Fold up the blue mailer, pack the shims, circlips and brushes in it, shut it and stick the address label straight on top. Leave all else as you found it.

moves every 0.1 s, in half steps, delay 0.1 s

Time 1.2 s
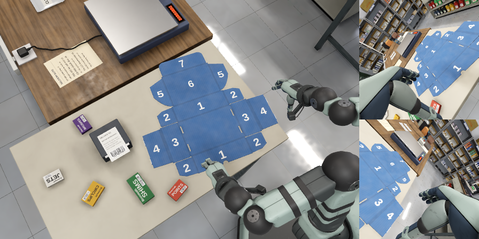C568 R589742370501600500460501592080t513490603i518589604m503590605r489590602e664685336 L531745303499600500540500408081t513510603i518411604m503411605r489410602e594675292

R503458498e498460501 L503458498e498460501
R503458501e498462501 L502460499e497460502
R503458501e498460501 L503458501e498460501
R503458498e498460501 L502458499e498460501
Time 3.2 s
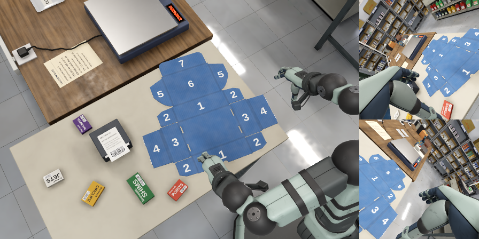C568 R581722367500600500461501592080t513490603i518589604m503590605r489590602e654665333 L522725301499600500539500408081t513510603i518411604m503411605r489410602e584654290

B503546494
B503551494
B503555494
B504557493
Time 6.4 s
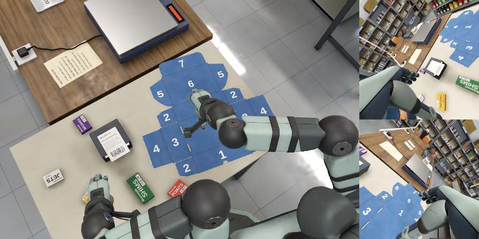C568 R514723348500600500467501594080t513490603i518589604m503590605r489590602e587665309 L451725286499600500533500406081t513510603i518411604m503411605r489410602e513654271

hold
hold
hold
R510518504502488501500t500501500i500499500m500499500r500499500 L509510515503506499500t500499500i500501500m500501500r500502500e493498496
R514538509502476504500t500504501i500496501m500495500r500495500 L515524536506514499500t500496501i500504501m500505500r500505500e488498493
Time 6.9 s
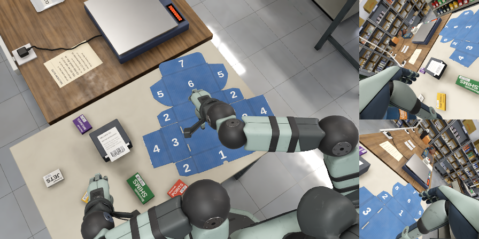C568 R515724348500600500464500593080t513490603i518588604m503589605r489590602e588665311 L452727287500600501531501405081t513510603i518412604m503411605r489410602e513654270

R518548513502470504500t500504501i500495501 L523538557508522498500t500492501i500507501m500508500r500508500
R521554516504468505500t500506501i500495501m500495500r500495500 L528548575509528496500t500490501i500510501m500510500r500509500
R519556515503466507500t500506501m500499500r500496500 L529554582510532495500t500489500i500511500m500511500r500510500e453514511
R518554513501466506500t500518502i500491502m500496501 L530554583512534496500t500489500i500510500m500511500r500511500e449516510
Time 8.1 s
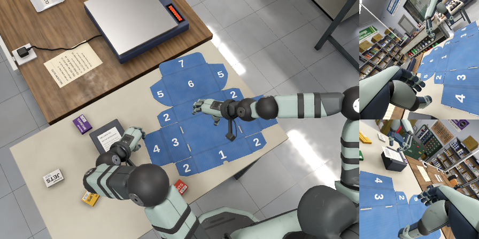C568 R525760358488599503410488542072t513497605i518582605m503582605r490582602e617686339 L469762341518597519463525410019t513477605i518446606m503445605r490445602e481676285

R521554516504466505500 L529554582513532494500t501488496i500508497m500505498
R521556516504466505500 L529556582512532496500t500499500i500501500m500501500
R519556515504466505500 L529556582514532497500t500495499i500502500m500502500e460616529
R519554515502466504500 L526550578512530496500t501490497i500505499m500503499e460624515
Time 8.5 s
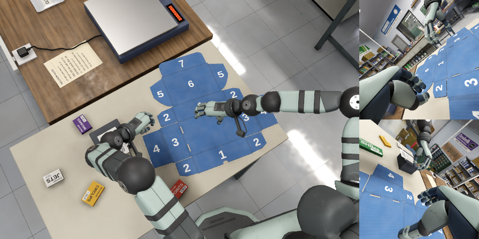C568 R529773362484599502403484517072t512497604i518582605m503582605r490582602e622696344 L476775360527594522443534425010t513471603i518449605m503448605r490447602e473698293

R518548513502468504500 L517538563511524498500t500503501i500497500m500499500e470622510
R515542510502474504500 L512526545508516498500e489606507
R510524504502484504500 L508512521506508499500i500495501m500497501e494566501
Le496528500
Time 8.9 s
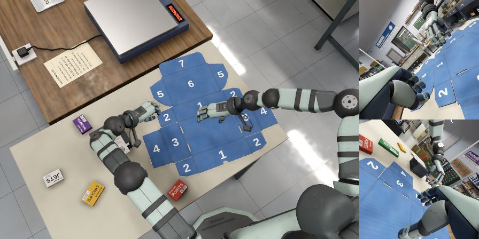C568 R531782365481598500402481498072t512497604i518582605m503582605r490582602e623703346 L479782371532592523434539435013t513473604i518447605m503448605r490447602e469718294

hold
hold
hold
hold
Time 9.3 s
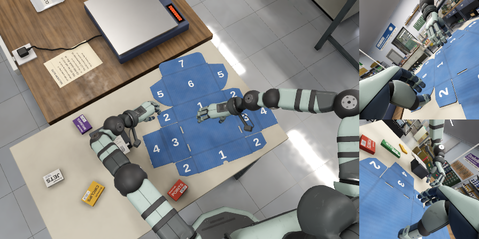C568 R531781364480598500402480498072t512497604i518582605m503582605r490582602e623704346 L479781371532592523434539435015t513474604i518447605m503447605r490447602e468718294

L507496497
L508496495
hold
hold
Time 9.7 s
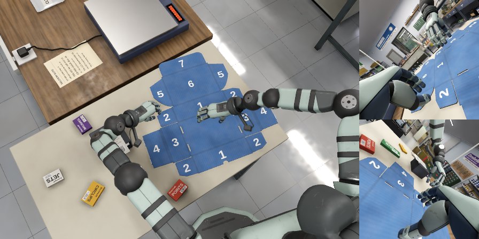C568 R531781364481598500402480498072t512497604i518582605m503582605r490582602e623704346 L479781371532592523434539435015t513474604i518447605m503447605r490447602e469717294

hold
R503512499 L504512498
R503526499 L503528499
R503536499 L503536502
R504538498 L503538502
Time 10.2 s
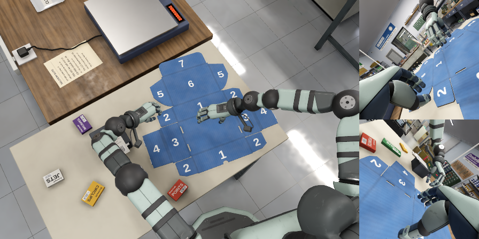C568 R531785365480598500402480498072t512497604i518582605m503582605r490582602e622707347 L480785371532592523434539436015t513474604i518447605m503447605r490447602e469723294

R504538498 L504538500
R504536498 L506538499
R506536499 L504536500
R504530500500502500500 L503530499
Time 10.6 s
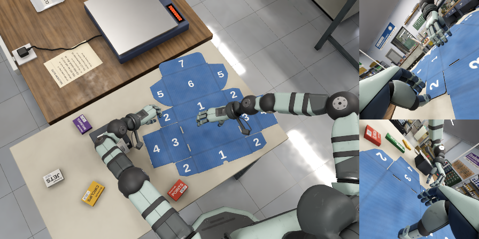C568 R532794365481598500402480498072t512497604i518582605m503582605r490582602e620712348 L480794372532592523434539436015t513474604i518447605m503447605r490447602e470735294

R503518499 L502518497
hold
Lt499501500
hold
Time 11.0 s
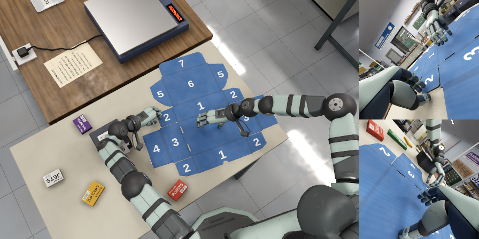C568 R532797365481598500402481499072t512497604i518582605m503582605r490582602e620713348 L480798372532592523434539436013t513473604i518447605m503447605r490447602e470739293

hold
R501506498 Lt499502501
R501512498t501500500 Lt499503501
R504518498
R504522498
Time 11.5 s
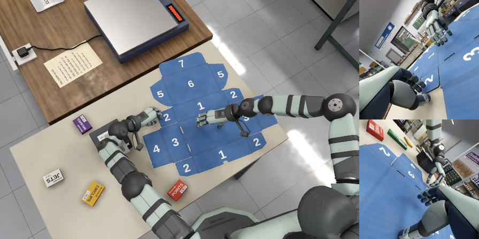C568 R532797365481598500402481498074t512496604i518582605m503582605r490582602e619713348 L480798372532592523434539436014t512473604i518447605m503447605r490447602e470739293

R506524499t501502501
Lt500503500
Rt502504501
Lt500504501
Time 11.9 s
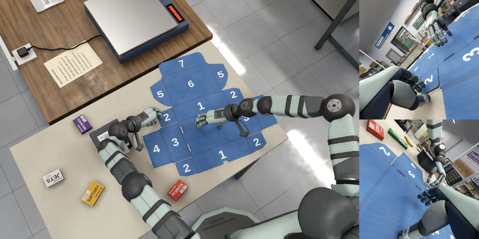C568 R531797365482598500402482498074t513495604i518582605m503582605r490582602e618713348 L480798372532592523434539436014t512474604i518447605m503447605r490447602e471739293

hold
R507526497t501504501 L509500501
R507530497t501504501 L514500504
R507534497t501505501 L518502505
R509536496t501506501 L518502505t501502500
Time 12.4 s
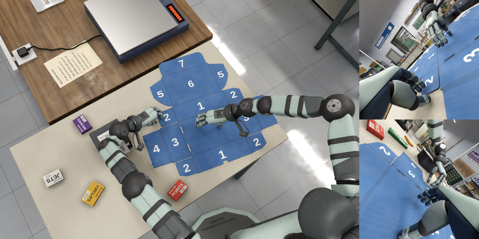C568 R531797365482598501402482498075t513494604i518582605m503582605r490582602e618713348 L481797373532592523434539436016t512476605i518447605m503447605r490447602e471738294

R509538496t501507501 L517502506
Rt501507501 L515500507
Rt501508501 L510500504t501501500
Lt501500500
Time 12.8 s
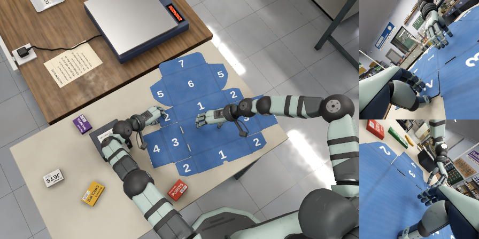C568 R531797365483599501401483498075t513495604i518582605m503582605r490582602e617713348 L484797373532592523434539436018t512477605i518447605m503447605r490447602e472736295

Lt502499500
Rt501509502 Lt502498500
hold
Rt501509502 L507502504t502497500
R509538496t501510502 L511502505
Lt502496500
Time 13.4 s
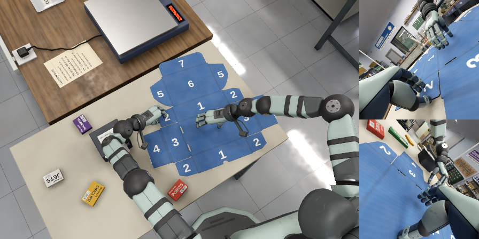C568 R531797365484599501401484498074t512495604i518582605m503582605r490582602e617713348 L484797373532592523434539436018t512478605i518447605m503447605r490447602e472735295

hold
Rt501511501 Lt503494499
L507504504
Rt502511501 Lt504493498
R507538497t502512501 L511500505
L513494506t504492498
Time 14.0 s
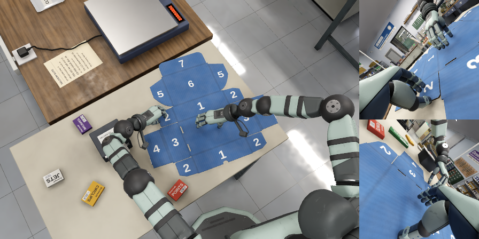C568 R531797365484599501401484499074t513496604i518582605m503582605r490582602e617713348 L484797373531592523434539435018t511478605i518447605m503447605r490447602e472734296

Rt501512502 L515484507t505490498
R508538495t501513502 L515472507
L519462507t506486498
L524460511t506485497
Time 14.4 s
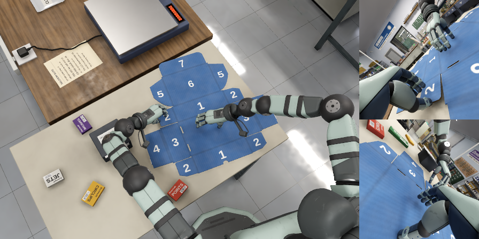C568 R531797365484599501401484499074t513495604i518582605m503582605r490582602e617713348 L485793374531592523434538435021t510481605i518447605m503447605r490447602e473727297

Rt501514502 L532460513t507484497
Rt501514502 L536464514t507482496
L540474516t508481496
Rt501515502 L539484517t507482495
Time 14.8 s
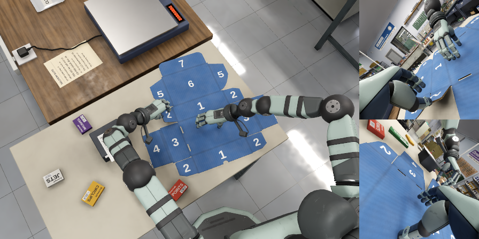C568 R531797365484599501401484498073t512496604i518582605m503582605r490582602e617713348 L490783375531592524434539436017t512477605i518447605m503447605r490447602e475717299

L527500513
Lt503497499
L499504502500500500500t500503502
Lt499507503
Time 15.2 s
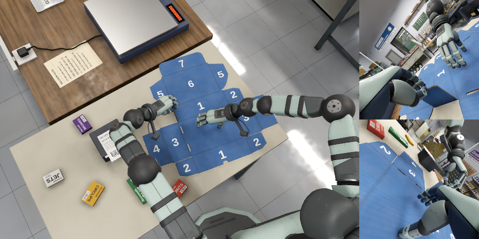C568 R532797365484599501401484499071t514498605i518582605m503582605r490582602e618713348 L495782377532592523434539436000t518460600i518447605m503447605r490447602e477716300

Lt498510504
Rt500513501 Lt497512504
R505540496t500513501 Lt497513504
Lt496514503
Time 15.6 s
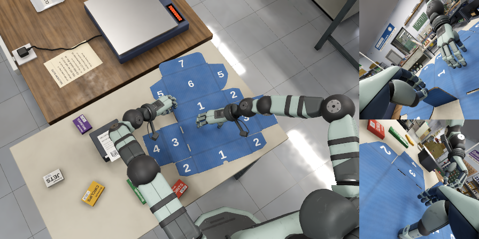C568 R532797365484599501401484499072t513497605i518582605m503582605r490582602e617713348 L494781377532592524434539436005t516465602i518447605m503447605r490447602e477715300

Rt500512501 Lt497514503
Lt497513502
Lt498511502
Lt499508502
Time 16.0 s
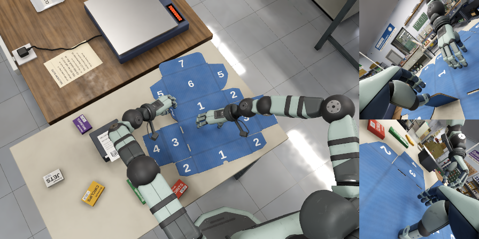C568 R532797365484599501401484499073t512497604i518582605m503582605r490582602e617713348 L494781377531592524434539436016t512476604i518447605m503447605r490447602e477715300

hold
Lt502500500
Lt504495500
Lt505492499
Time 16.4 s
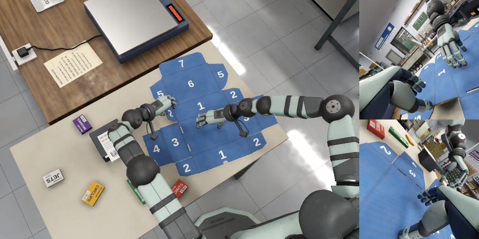C568 R531797365484599501401484499073t512496604i518582605m503582605r490582602e617713348 L493781377531592523434538436026t508486606i518447605m503447605r490447602e477715300

L505510503t506492499i500498500m500498500r500498500
L491506499t507491499i500497500m500497500r500497500
L474502493t506492499
Rt501513502 L461502490t505494499r500499500
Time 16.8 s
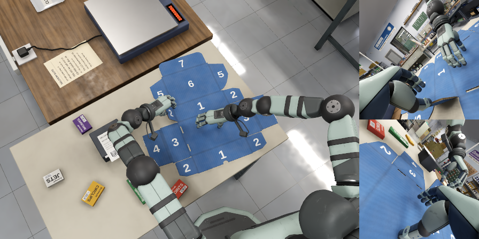C568 R532797365484599501401484499073t513497604i518582605m503582605r490582602e617713348 L492782376531592523434538436021t513478605i518445605m503445605r490444602e475716299

L458508488t500499500
L459524486t498501500
Rt499513501 L463536488t497502500
L475548494
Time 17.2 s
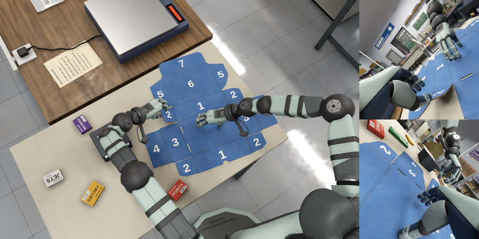C568 R532797365484599501401484499072t513497605i518582605m503582605r490582602e617713348 L483785373531592523434539436019t514476604i518444605m503444605r490444602e470725296

L491554499
Rt500513501 L502548501
L510536504
L524522511m500495502
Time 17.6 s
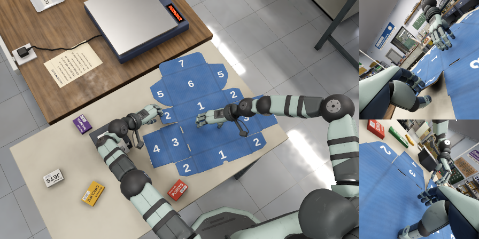C568 R531797365484599501401484499073t513496604i518582605m503582605r490582602e617713348 L481795372532592523434539436019t513477604i518444605m503446604r490444602e471737294

Rt499513502 L534506514m500498501
L535488515
L529474514m500501500
Rt499513501 L528466513
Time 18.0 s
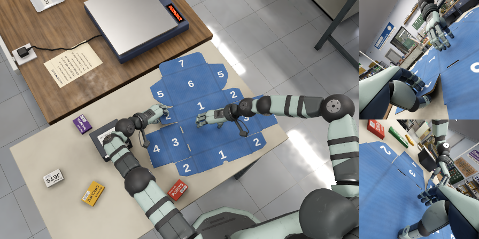C568 R532797365484599501401484499073t513497605i518582605m503582605r490582602e617713348 L487794375532592523434539436021t513477604i518444605m503443606r490444602e474730298

L532462513500502500500
L540466516501506503500
L544474516502510511500
L544484513505514518500
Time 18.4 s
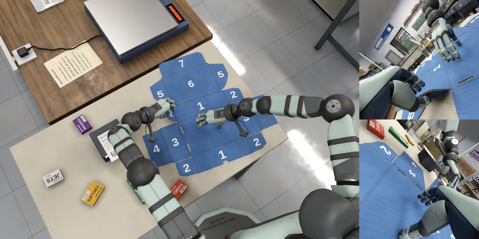C568 R532797365484599501401484499073t513496604i518582605m503582605r490582602e617713348 L495787378530592523431538438021t512477604i518444605m503445605r490444602e478719302

L539494510507520523500
L539504510507522523500t501499500
L544510513506520520500
L549522519503512514500t501498500
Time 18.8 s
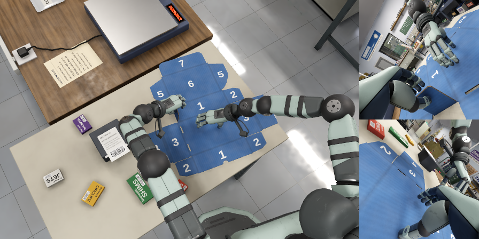C568 R532797365484599501401484499072t513497604i518582605m503582605r490582602e617713348 L503786380518595524418528450021t512478604i518444605m503445605r490444602e487715306

L553536521
L543544518t501498500
L529544511
L513530506
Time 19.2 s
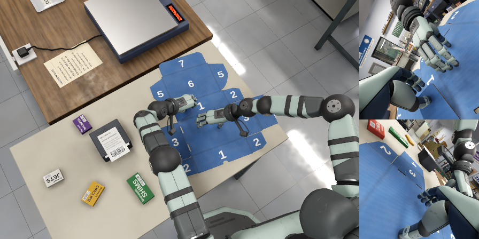C568 R532797365484599501401484499072t513497604i518582605m503582605r490582602e617713348 L513793383515596525415525454020t513477605i518444605m503445605r490444602e492721308

hold
L499504502
hold
Lt500499500m500501500r500501500
L493488500t500498500i500503500m500502500r500503500
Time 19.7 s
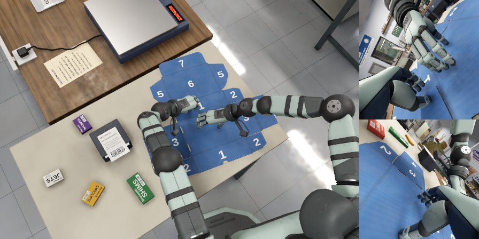C568 R532797365484599501401484499072t513497604i518582605m503582605r490582602e617713348 L514795384515596525415525454019t513476604i518444605m503445605r490444602e492722309

L485468498t500493498m500502499
L472450492t501483495i500508498m500505498
L461440487t502476490i499512495m500507497
Rt498512501 L454446483t502484494i499509497
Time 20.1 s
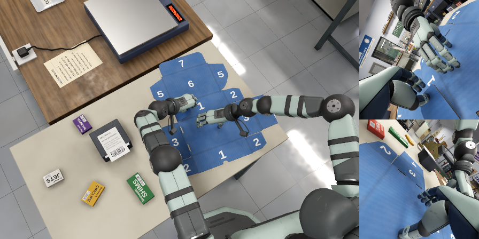C568 R532797365484599501401484499072t513497604i518582605m503582605r490582602e617713348 L510787382515596525415525454003t513465602i518450604m503449604r490447602e490713307

L450460478t499514505i500495503m500497502
L456476465i501495502
L463486453
L475494442499502497500t500505501e496464488
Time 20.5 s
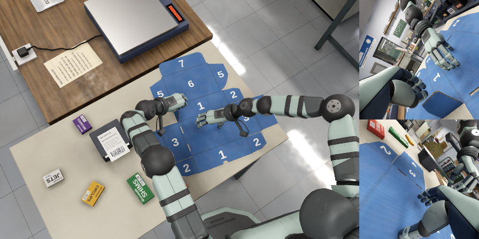C568 R532797365484599501401484499073t513497604i518582605m503582605r490582602e617713348 L500779375515596525415525453011t513471604i518448605m503448605r490447602e486704303

L484502431499504494500
L494512420498504492500
L498520413498504489500e467478474
L502522411497506486500e451484465
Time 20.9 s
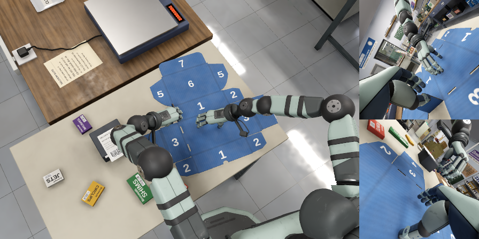C568 R532797365484599501401484499072t513497604i518582605m503582605r490582602e617713348 L497780359520595524415529455014t513474605i518447605m503447605r490447602e483698300

L502522407497508486500e448492462
L503522409497508486500e455500467
L503524409497506486500e454506464
L502524418496506488500e461508468
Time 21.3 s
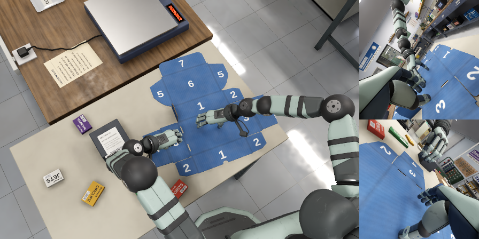C568 R532797365484599501401484499072t512497604i518582605m503582605r490582602e617713348 L498784338531593521417537459014t513474605i518447605m503447605r490447602e472697292

Rt499512502 L501522434496504491500
L504530453497504493500
Rt500513502 L505542470498502496500
Rt500513501 L503546481
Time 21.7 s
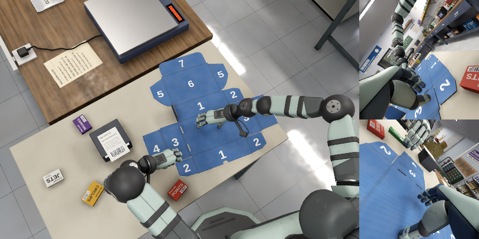C568 R532797365484599501401484499073t512496604i518582605m503582605r490582602e617713348 L499790325537591519418542461014t513474605i518447605m503447605r490447602e467702289

L503542488
Rt500513501 L502528497
L502512501
hold
